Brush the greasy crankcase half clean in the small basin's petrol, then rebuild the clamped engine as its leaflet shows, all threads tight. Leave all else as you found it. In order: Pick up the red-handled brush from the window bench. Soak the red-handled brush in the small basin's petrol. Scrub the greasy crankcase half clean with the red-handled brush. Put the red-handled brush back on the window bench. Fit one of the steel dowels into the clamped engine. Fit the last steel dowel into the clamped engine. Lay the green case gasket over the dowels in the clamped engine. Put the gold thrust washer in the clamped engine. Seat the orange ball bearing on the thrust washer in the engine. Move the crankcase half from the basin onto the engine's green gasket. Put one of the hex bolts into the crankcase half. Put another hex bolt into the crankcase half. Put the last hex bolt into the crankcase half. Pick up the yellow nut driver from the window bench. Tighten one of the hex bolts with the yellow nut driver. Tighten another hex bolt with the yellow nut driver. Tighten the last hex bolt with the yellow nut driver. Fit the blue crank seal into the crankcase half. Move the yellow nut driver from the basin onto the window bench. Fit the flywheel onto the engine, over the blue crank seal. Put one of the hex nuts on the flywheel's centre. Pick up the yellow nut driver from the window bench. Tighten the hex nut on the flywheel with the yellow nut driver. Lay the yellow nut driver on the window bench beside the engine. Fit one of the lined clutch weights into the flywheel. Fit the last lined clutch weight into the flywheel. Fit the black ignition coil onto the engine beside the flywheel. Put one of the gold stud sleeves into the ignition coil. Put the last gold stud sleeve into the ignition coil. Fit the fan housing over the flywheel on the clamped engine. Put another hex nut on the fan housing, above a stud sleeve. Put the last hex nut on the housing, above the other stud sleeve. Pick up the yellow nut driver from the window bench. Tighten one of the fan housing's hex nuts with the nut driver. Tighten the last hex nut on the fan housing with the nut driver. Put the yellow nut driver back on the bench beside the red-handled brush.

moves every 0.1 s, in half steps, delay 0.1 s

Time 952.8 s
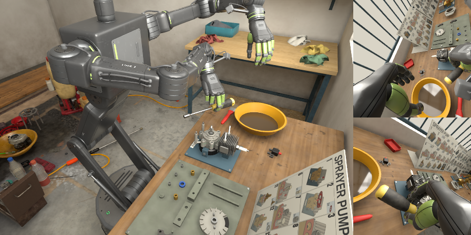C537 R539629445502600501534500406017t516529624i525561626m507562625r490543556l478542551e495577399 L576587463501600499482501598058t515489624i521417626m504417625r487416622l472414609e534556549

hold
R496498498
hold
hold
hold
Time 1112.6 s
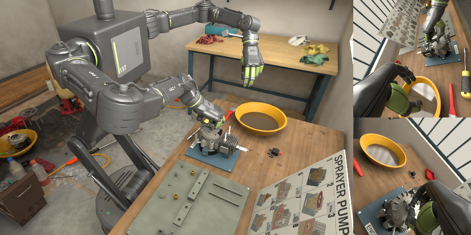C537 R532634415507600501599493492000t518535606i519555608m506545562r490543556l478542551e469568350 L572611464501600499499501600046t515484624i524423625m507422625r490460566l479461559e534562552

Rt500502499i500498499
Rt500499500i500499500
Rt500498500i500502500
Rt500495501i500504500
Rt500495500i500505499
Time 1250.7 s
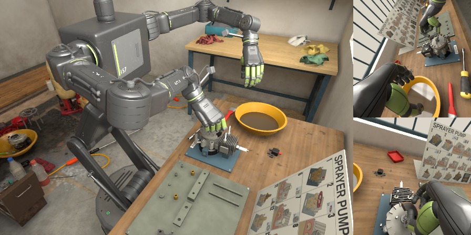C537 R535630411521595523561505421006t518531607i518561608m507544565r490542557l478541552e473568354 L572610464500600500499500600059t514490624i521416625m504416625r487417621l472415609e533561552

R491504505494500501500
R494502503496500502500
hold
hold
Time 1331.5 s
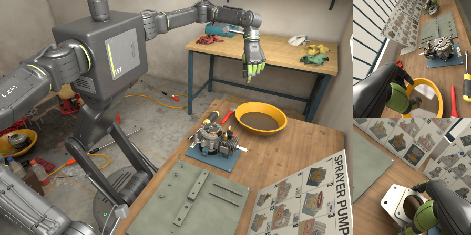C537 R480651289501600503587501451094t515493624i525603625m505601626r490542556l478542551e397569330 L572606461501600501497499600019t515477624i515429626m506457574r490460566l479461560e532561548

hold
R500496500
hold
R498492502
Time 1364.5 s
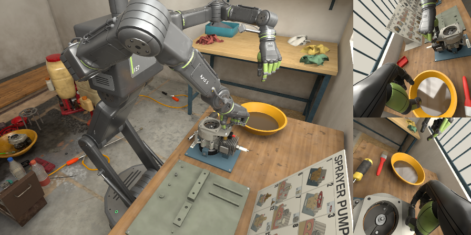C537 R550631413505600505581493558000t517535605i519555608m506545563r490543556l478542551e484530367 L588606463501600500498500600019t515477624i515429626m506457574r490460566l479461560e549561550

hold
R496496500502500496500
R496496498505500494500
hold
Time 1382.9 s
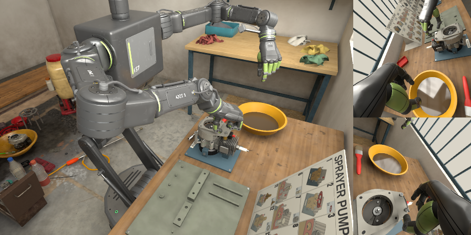C537 R544625403510599505596489527035t518516621i517583624m505549600r490541565l478539559e463561340 L588606464501600500498500600019t515477624i515429626m506457574r490460566l479461560e549561550

Rt497485498i505510498m502537506
Rt498494498i504504499m502517499
Rt499498500
Rt500499500m500502500
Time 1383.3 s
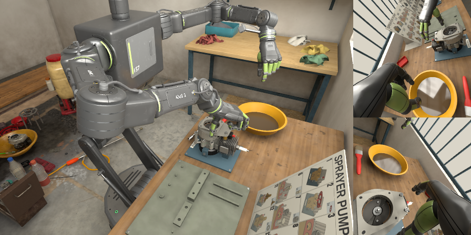C537 R544625403510599505596489527096t515489623i523605624m506604625r490540566l478539559e463561340 L588606464501600500498500600019t515477624i515429626m506457574r490460566l479461560e549561550

hold
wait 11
R498496502500502500500t500502501i500498501m500498501
R494482519500512502500t500517501i500484501m500487500
R490468541499524506500t500516501i500485501m500488500
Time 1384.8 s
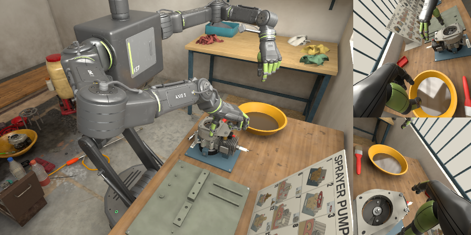C537 R544625403510599505596489527096t515488623i524606624m506606625r490540566l478539559e463561340 L588606464501600500498500600019t515477624i515429626m506457574r490460566l479461560e549561550

R489476563501530508500t500511501i500489500m500489500
R488492577501532510500t500505500i500489500m500488500e575494550
R485504583501534510500t500502498i500488500m500488500e582498561
R483508583501534510500t500501498i500489500m500488500e580504566
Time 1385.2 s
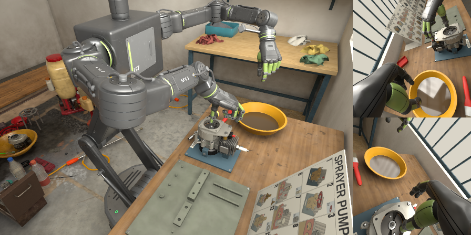C537 R541622416504600504600496506068t515505626i524587626m506590625r490540566l478539559e475560347 L588606464501600500498500600019t515477624i515429626m506457574r490460566l479461560e549561550

R483514583503534510500t500509500i500495500m500495500e578512578
R483514583503534508500t500511500i500496500m500495500e572516582
R484518581503534508500t500510500i500498500m500496500e564520583
R484528577505534509500t500501499i500497499m500496499e554528582
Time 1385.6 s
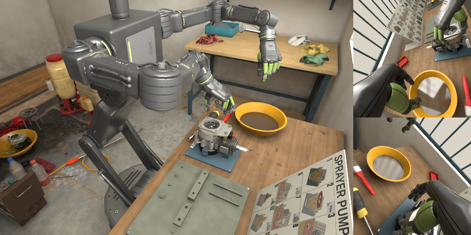C537 R538625435497600506598505480050t515513625i524577626m506579625r490540566l478539559e492562364 L588606464501600500498500600019t515477624i515429626m506457574r490460566l479461560e549561550

R484536573505532509500t500503500i500499500m500498500e544542581
R485548565505532509500t500503500i500499500m500498500e531576572
R489560553507534509500t500503500i500501500m500500501e512612560
R490570537507532507500t500501500m500501500e493626548
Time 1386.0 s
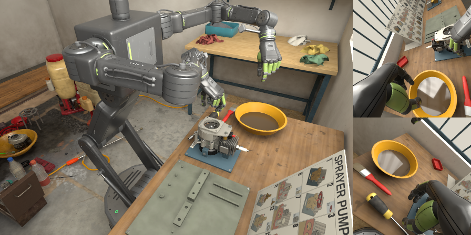C537 R535633452491599512589513456042t515517624i524574625m506575625r490540566l478539559e502572381 L588606464501600500498500600019t515477624i515429626m506457574r490460566l479461560e549561550

R492568519506524505500e480612534
R493558507504516502500e480576520
R496534502e489536511
hold
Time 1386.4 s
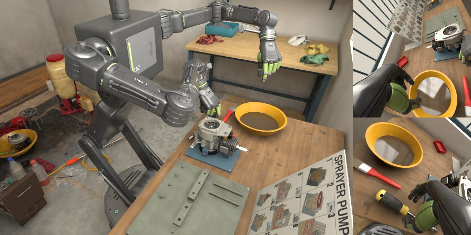C537 R534648457489598518578520441042t515518624i524575625m506576625r490540566l478539559e499595389 L588606464501600500498500600019t515477624i515429626m506457574r490460566l479461560e549561550

hold
R498498500500500500500
hold
R498500500
R498518502e493520507
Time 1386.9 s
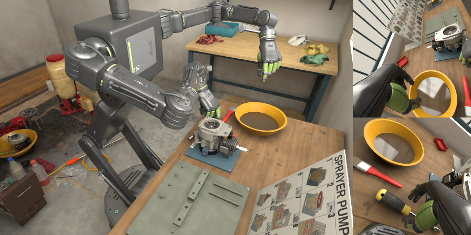C537 R534650457489598518577520440042t515518624i524575625m506576625r490540566l478539559e498597389 L588606464501600500498500600019t515477624i515429626m506457574r490460566l479461560e549561550

R498538504e483542510
R498542504e479548512
R498532502e479542510
R498516500e487526507
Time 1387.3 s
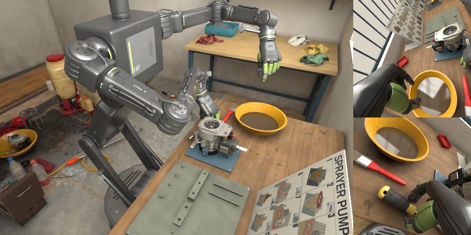C537 R534657458489598518577520440042t515518624i524575625m506576625r490540566l478539559e495604391 L588606464501600500498500600019t515477624i515429626m506457574r490460566l479461560e549561550

R498504500
hold
hold
Rt500505500i500496500m500496501
hold
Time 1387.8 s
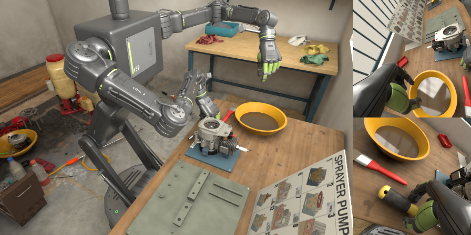C537 R535658458490598518578519440041t515519624i524575625m506574624r490540566l478539559e494607392 L588606464501600500498500600019t515477624i515429626m506457574r490460566l479461560e549561550

Rt500505500i500496500m500496501
Rt500504500i500496500m500496500
Rt500504500i500496500m500496500
Rt500504500i500496501m500496501
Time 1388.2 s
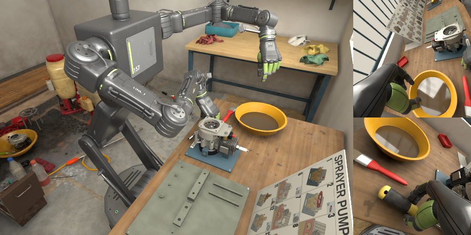C537 R535658458490598518578519440030t515524624i524570625m506569625r490540566l478539559e494607392 L588606464501600500498500600019t515477624i515429626m506457574r490460566l479461560e549561550

Rt500505500i500496501m500496501
Rt500502500i500495500m500501500
Ri500498499m500499499
Rt501513497i499494498m500494498r500500499l500500499
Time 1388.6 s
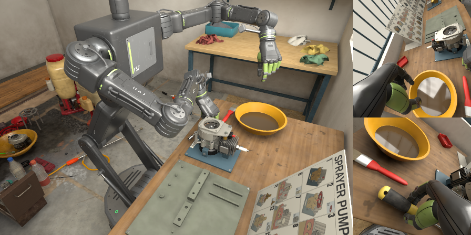C537 R535658458490598518578519440025t515527625i524566626m506567625r490540566l478539559e494607392 L588606464501600500498500600019t515477624i515429626m506457574r490460566l479461560e549561550

Rt502523492i498489496m500489496r500500497l501500497
Rt503529489i498485496m500486495
Rr500500497l501501497
Rr500500497
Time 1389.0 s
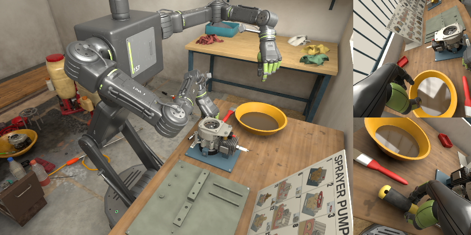C537 R534658458489598518578520440020t516530624i524565625m507565625r490540563l479539557e494607392 L588606464501600500498500600019t515477624i515429626m506457574r490460566l479461560e549561550

R496500500i498485495r500500497l500500498
Rm499486494r500500497l500500498
hold
R496494500r500501497l500501498
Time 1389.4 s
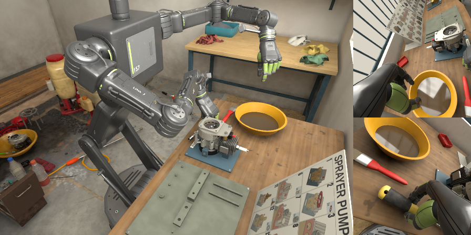C537 R534658458490598518577520440020t516530624i524565626m507565625r490540559l479540554e494607392 L588606464501600500498500600019t515477624i515429626m506457574r490460566l479461560e549561550

R496484500
R498470498
R498460498i498486495r499501499l500501499
R498464498
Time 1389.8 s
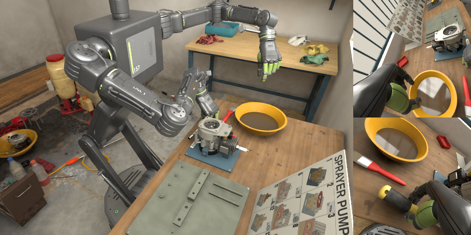C537 R534654458489598518578520440020t515530624i524564625m507565625r490541557l479541552e494606391 L588606464501600500498500600019t515477624i515429626m506457574r490460566l479461560e549561550

hold
R498494500r500501499
hold
hold
R496468498507496493500
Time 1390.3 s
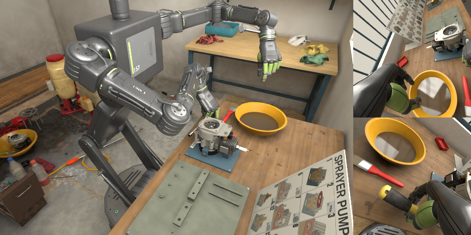C537 R534651458489598519578520440020t515530624i524564625m507565625r490542556l478542551e495605391 L588606464501600500498500600019t515477624i515429626m506457574r490460566l479461560e549561550

R496438496516492486500
R497420492522490482500e493478451
R495414489526490481500e489478447
R495410487526490479500e483484446
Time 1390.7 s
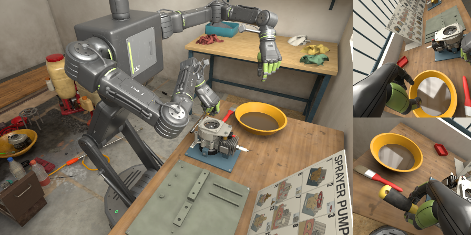C537 R534640458497596528582518446020t515530624i524564625m507565625r490543556l478542551e494602384 L588606464501600500498500600019t515477624i515429626m506457574r490460566l479461560e549561550

R497412488528490481500e481486450
R499410488528490481500e479484450
R500412484528488483500
R500414480528488483500
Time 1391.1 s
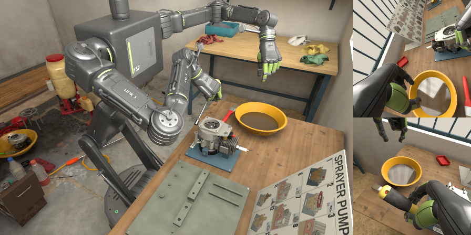C537 R534620456509587548589515456020t515530624i524564625m507565625r490543556l478542551e490599372 L588606464501600500498500600019t515477624i515429626m506457574r490460566l479461560e549561550

R500416476530490483500
R503416472530490485500
R505418468530488485500e461494454
R508422463531488487500e455496453
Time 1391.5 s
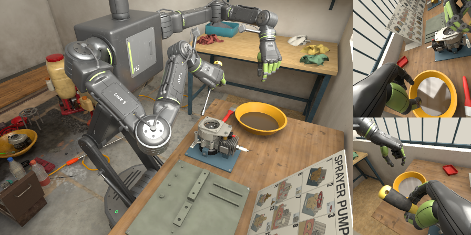C537 R535601451514573567594512467020t515530624i524564625m507565625r490543556l478542551e482598362 L588606464501600500498500600019t515477624i515429626m506457574r490460566l479461560e549561550

R511424455531490487500
R514432445531490487500
R517444435531488489500
R519458428533488489500
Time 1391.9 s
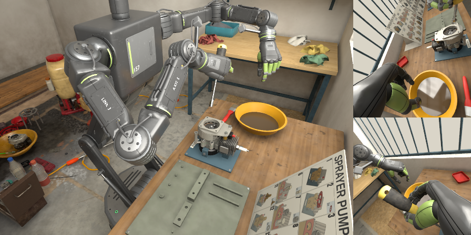C537 R538583442515554583597509477020t515530624i524564625m507565625r490543556l478542551e471598353 L588606464501600500498500600019t515477624i515429626m506457574r490460566l479461560e549561550

R522472422533488491500
R525486416533488491500
R524500418533490491500
R519528430535490494500
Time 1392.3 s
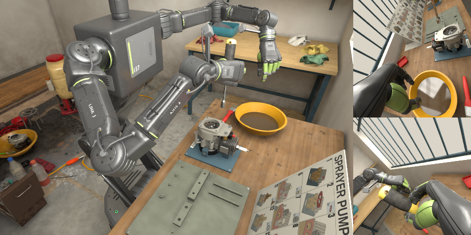C537 R544576424510531595599506488020t515530624i524564625m507565625r490543556l478542551e459602348 L588606464501600500498500600019t515477624i515429626m506457574r490460566l479461560e549561550

R513552447533488493500
R507562471527490495500
R501556490519492496500
R498532502
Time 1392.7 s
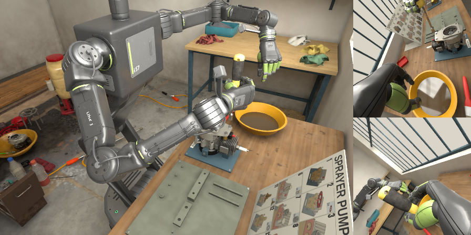C537 R548585412504507600600503496020t515530624i524564625m507565625r490543556l478542551e453615354 L588606463501600500498500600019t515477624i515429626m506457574r490460566l479461560e549561550

R496510502502500498500
hold
hold
R498496500
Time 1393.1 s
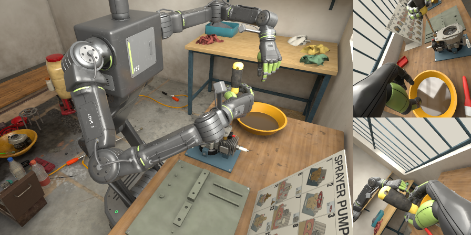C537 R548590412503503600600502497020t515530624i524564625m507565625r490543556l478542551e452618357 L588606464501600500498500600019t515477624i515429626m506457574r490460566l479461560e549561550

hold
Lt500501500i500499500m500500501
Lt499508501i500490501m499499511r500501505l500501501
Rt505527490 Lt499520501i502481501m498490532r499499525l501503513
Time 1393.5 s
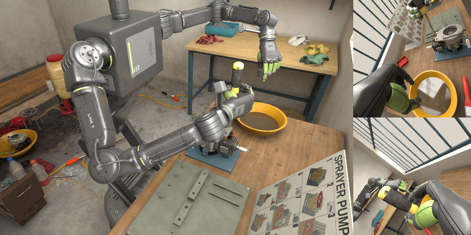C537 R548589412503503600600502497020t515530624i524564625m507565625r490543556l478542551e452618356 L588606464501600500498500600019t515477624i515429626m506457574r490460566l479461560e549561550

Lt500529500i502472499m498462547r497473549l499491538
Lt501526497i505477497m498441536r497440547l494458546
Lm500450515r499443526l491438527
Li503496499m500476501r500467505l495451504
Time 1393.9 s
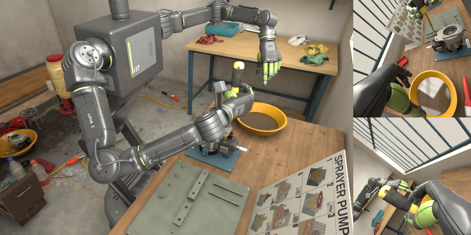C537 R548589412503503600600502497020t516530624i524564625m507565625r490543556l478542551e452618356 L588606464501600500498500600082t515507625i518399625m504420624r487433618l477449601e549561550

Lm500491500r500485498l499475493
Lt500501500m500497500r500492498l501490495
Li500498499l500494497
hold
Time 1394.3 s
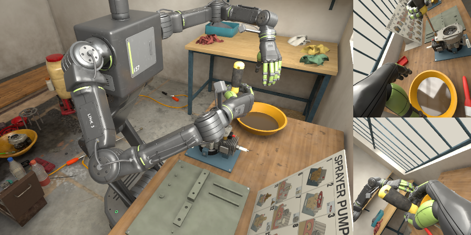C537 R548589412503503600600502497020t516530624i524564625m507565625r490543556l478542551e452618356 L588606464501600500498500600096t515512623i521395624m504394626r487395622l472398604e549561550

Lr500499500
L494484495500498500500t500488501i500511500m500512500r500512500l500509505
L489456489500496500500
R496498500t503527490i499487496 L478434476500492500500t500486501i500510500m500512500r500512500l501509504
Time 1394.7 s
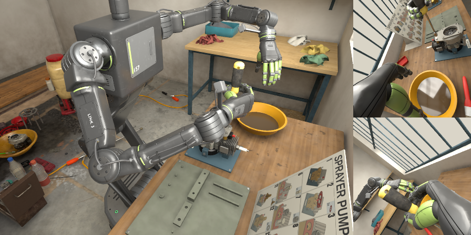C537 R548589412503503600600502497020t516530624i524564625m507565625r490543556l478542551e452618356 L588605463500600500497500600095t515509624i521400626m504397625r488397622l472398604e549561550

L464426460500490500500t499488500i500510500m500512500r500512500l501509503
L453428445500488500500t500495500i500504500m500510500r500505500l500508502
L448436436500488500500t500496500i500503500m500505500r500505500l500506501e514462465
L445444432500488500500t500499500i500499500m500500499r500503500
